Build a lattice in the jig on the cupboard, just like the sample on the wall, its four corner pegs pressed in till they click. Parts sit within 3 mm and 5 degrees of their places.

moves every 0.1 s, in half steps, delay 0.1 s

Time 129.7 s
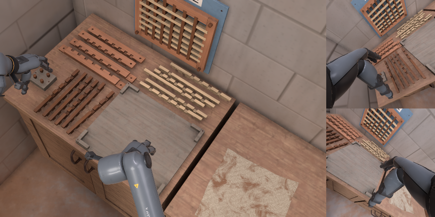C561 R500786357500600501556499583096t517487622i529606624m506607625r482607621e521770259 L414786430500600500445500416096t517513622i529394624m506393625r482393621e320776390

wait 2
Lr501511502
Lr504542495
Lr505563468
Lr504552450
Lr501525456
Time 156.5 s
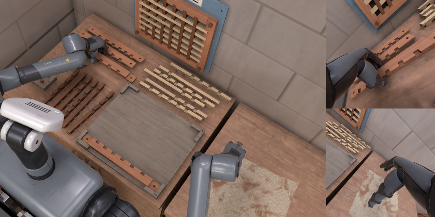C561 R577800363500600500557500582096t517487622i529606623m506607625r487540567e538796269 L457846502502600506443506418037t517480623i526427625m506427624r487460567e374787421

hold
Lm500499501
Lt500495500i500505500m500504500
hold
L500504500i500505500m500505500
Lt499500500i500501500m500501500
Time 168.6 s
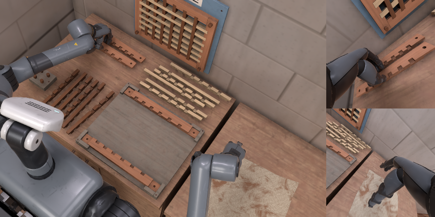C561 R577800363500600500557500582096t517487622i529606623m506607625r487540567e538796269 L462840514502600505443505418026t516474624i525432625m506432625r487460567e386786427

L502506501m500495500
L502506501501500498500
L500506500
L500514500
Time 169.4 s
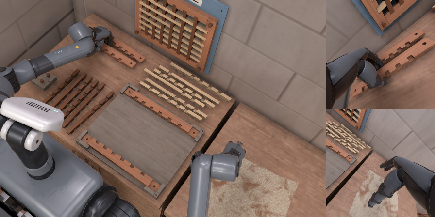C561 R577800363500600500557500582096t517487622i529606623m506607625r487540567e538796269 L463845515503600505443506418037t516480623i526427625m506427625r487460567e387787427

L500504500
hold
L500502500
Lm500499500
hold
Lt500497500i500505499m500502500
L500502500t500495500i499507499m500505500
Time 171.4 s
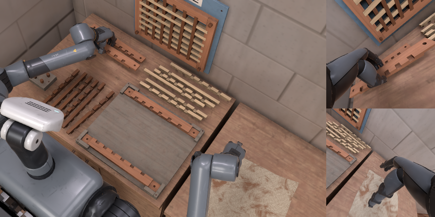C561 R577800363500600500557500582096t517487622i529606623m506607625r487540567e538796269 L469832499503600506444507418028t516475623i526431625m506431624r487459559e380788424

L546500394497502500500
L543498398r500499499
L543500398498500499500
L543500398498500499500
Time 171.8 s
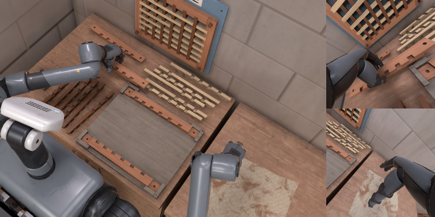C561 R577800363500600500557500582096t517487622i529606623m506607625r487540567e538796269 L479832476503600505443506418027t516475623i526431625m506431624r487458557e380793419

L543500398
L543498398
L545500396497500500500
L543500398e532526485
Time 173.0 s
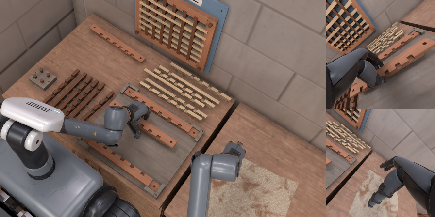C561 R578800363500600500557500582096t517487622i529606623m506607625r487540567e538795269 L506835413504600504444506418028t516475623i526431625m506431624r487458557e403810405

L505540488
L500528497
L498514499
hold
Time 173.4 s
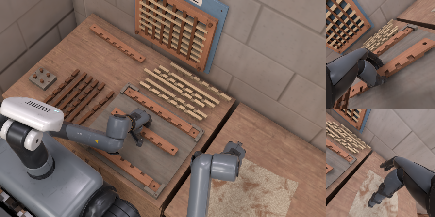C561 R577800363500600500557500582096t517487622i529606623m506607625r487540567e538795269 L506842412504600503444505418028t516475623i526431625m506431624r487458557e402811404

L500500500
hold
hold
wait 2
L502500501
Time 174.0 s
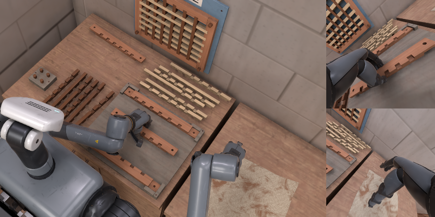C561 R577800363500600500557500582096t517487622i529606623m506607625r487540567e538795269 L506842412504600503444505418028t516475623i526431625m506431624r487458557e402811404

hold
hold
hold
R488506508t500505502i499495501m500494500 L500504500501500498500t502480495i499511497m500510497
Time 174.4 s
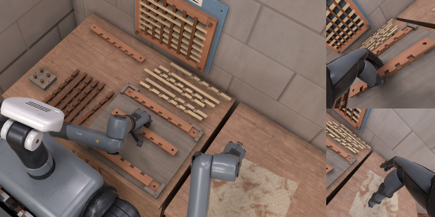C561 R577800363500600500557500582096t517487622i529606623m506607625r487540567e538795269 L507842412504600503444505418028t516475623i526431625m506431624r487458557e402811404

R474512517t500511502i499489501m500489500 L502506501503500497500t501500500i500501500m500501500
R461518527501500498500t500511502i499489501m500488500 Lt500501500i500499500m500499500
R451520532t500511500i499488500m500488500 L499502502t500501500i500498500m500498500
R443524538t500510500i499488500m500488500 Lt500500499i500498500m500498500
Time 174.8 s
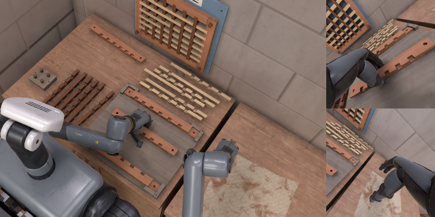C561 R570803368500600500557500582078t517499624i528593625m506594625r487540567e537797270 L507843412505600504444507418032t516478624i526430625m506429624r487458557e402811404

R439528543503500500500t500509500i499489500m500488500 L498500499t500501500i500497500m500497500
R438530544t500511500i499489500m500488500 L500496500t500506500i500495500m500494500r500501503
R437530543t500511500i499490500m500489500 L500492500t500505500i500496500m500496500r500501505
R437528543501500498500t500510500i500495500m500495500 L499478504t501503500i500498500m500499500r500501505
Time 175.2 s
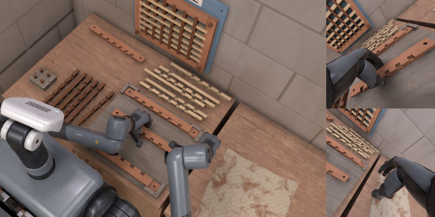C561 R557810378501600501557499582050t517512624i526578625m506579625r487540567e537800275 L507842412505600504444507418041t516482623i526425625m506424625r487459560e402811404

R437528543t500499500i500499500m500499500 L495466512t501500500r500501506
R437530543503500500500t500508499i500494499m500494499r500500498 L486462544
R437530543t500500499i500498500m500498500r500501500 L477470575t500499500r500500504e474478533
R437530543t500505499i500497499m500497499 L469484597e462472538
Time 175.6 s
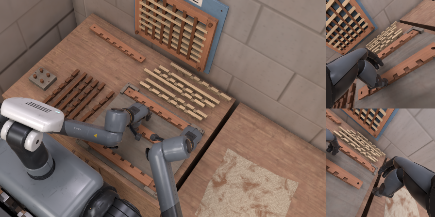C561 R543816387502600502558497582039t517518623i526573624m506574624r487540566e536804282 L504835421505600504444507418041t517482623i526425625m506425624r487460566e399808408

R435530544501500498500t499500500i500502500m500501500r500500501 L466494603500502500500
R437530543t500501500 L467498606
R437528543503500500500 L466500603502502501500
R437530543 L466500603
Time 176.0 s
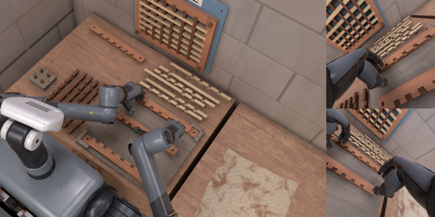C561 R530823396503600503558496582039t517519623i526575624m506574624r487540567e532809292 L497835443505600504442506419041t517482623i526425625m506425624r487459567e391802414

R437530543 L468500604
R438530541 L468498604500500500500
R441530541503500500500 L467498606e484466528
R445528540 L468498604502500501500
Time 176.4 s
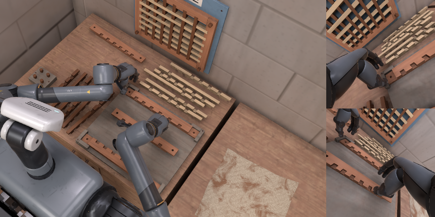C561 R516829406503600504558495581039t517519623i526575624m506574624r487540567e527812302 L490835466504600504442506419041t517482623i526425625m506425624r487459567e387796419

R450526533 L468500604
R462524525 L466500603
R473522516 L465498605500502500500
R487512510501500498500 L469498603
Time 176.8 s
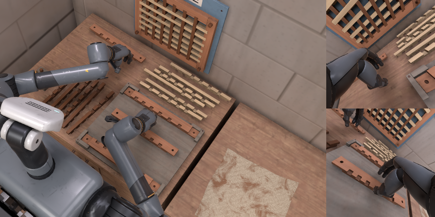C561 R508834412503600504558495581039t517519623i526575624m506574624r487540567e523814308 L483835489503600504441505419041t517482623i526425625m506425624r487459567e387790424

R495504503 L468498604
L466500603502500501500
L468500604
L471504601503502500500
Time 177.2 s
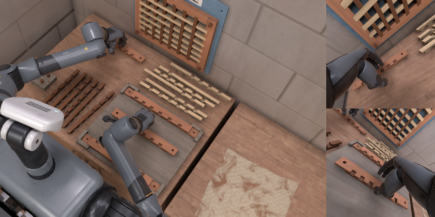C561 R507835412504600505558494581039t517519623i526575624m506574624r487540567e522814308 L476835511503600504441505420041t517482623i526425625m506425624r487459567e393784430

L472510594
L479524564502500501500
L491534532
L496526510
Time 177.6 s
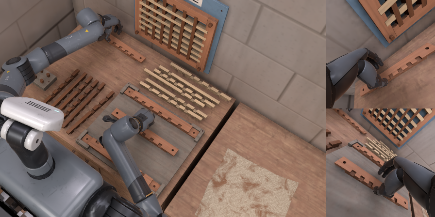C561 R507835412504600505558494581039t517519623i526575624m506574624r487540567e522814308 L471839526503600504440505420041t517482623i526425625m506425624r487459567e402781433

hold
hold
hold
hold
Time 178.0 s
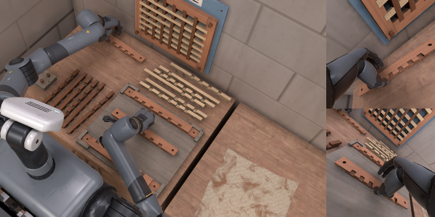C561 R507835412504600505558494581039t517519623i526575624m506574624r487540567e522814308 L471840526503600504440505420041t517482623i526425625m506425624r487459567e403781433

hold
L501500498
L501500498
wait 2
R503506500
R503514500e505498497
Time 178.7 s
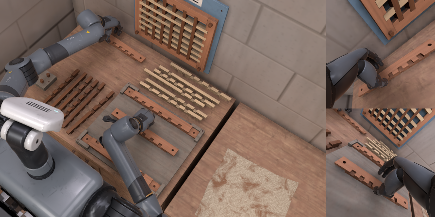C561 R507835412504600505558494581039t517519623i526575624m506574624r487540567e522814308 L471840526503600504440505420041t517482623i526425625m506425624r487459567e403782433

R503526500500502500500e505498494
R500532500
R500528500
R498516499
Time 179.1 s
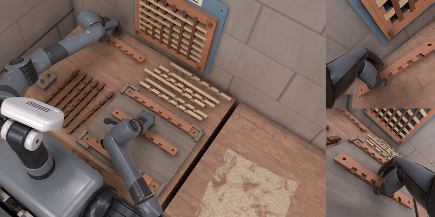C561 R508841412504600505558494581039t517519623i526575624m506574624r487540567e523814307 L471840526503600504440505420041t517482623i526425625m506425624r487459567e403781433

R498508499
R501506498
hold
hold
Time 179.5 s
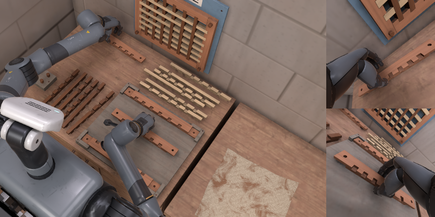C561 R508843412504600505558494581039t517519623i526575624m506574624r487540567e523814306 L471840526503600504440505420041t517482623i526425625m506425624r487459567e403781433

hold
Rt500504500i500496500m500496500
hold
Rt500504500i500496500m500496500
Rt500503500i500496500m500501500
Rt500498500i500496500
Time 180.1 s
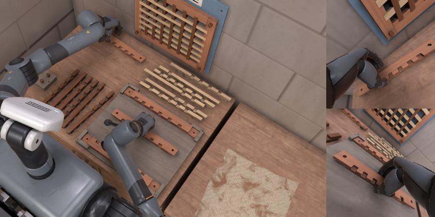C561 R508843412504600505558494581032t517522623i526571625m506572624r487540567e523814306 L471840526503600504440505420041t517482623i526425625m506425624r487459567e403781433

Rt500504500i500498500m500497500
Rt502520495i499491498m500489497r500500497
Rt503535488i499485496m500483494
Rt504537485i499482494m500483493r500500497
Rt504537485i498480494m500481493r500500497
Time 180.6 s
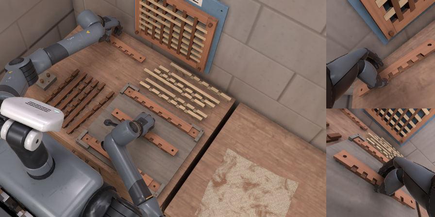C561 R508843412504600505558494581028t517525623i526570625m506570624r487540564e523814306 L471840526503600504440505420041t517482623i526425625m506425624r487459567e403781433

Rr500500497
Rr500500497
R500492500m500481492r500500497
R500482500
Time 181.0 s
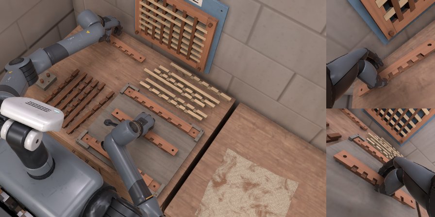C561 R508843412504600505558494581028t516525623i526569625m506570624r487540561e523814306 L471840526503600504440505420041t517482623i526425625m506425624r487459567e403781433

R496464502500496500500t505537485r500501497
R490448502500488500500
R485450505500478500500
R478470510500470500500r500501499
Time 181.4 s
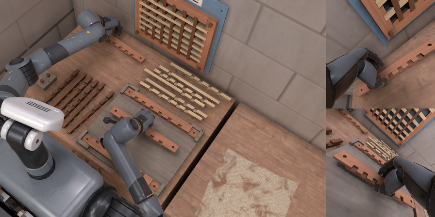C561 R506834413503600505553494584028t516525623i526569625m506569624r487541558e524813309 L471840526503600504440505420041t517482623i526425625m506425624r487459567e403781433

R472488511500464497500
R472496511500462497500
R471498512500460500500e527484505
R470500511500460500500e528484508
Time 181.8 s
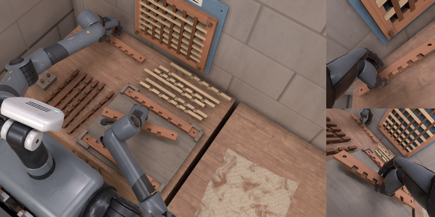C561 R501832415503600505529494595028t516525623i526569625m506569624r487542557e529811310 L471840526503600504440505420041t517482623i526425625m506425624r487459567e403781433

R471500509501462498500e525484508
R471498509500462500500
R471498512500462500500
R471500512500462500500
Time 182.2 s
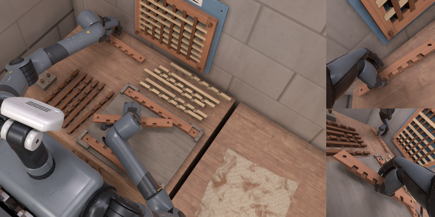C561 R494832418502600506500494600028t516525623i526569625m506569624r487542557e534807313 L471840526503600504440505420041t517482623i526425625m506425624r487459567e403781433

R472500511501462498500
R472498511501460498500
R472498511500460500500
R472498511500462500500
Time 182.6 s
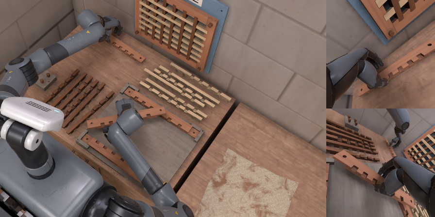C561 R488832420502600507471494596028t516525623i526569625m506569624r487542557e538803317 L471840526503600504440505420041t517482623i526425625m506425624r487459567e403781433

R471498512500462500500t506537484r500501499
R471498512500462500500
R471498512501462498500
R472500511501462498500
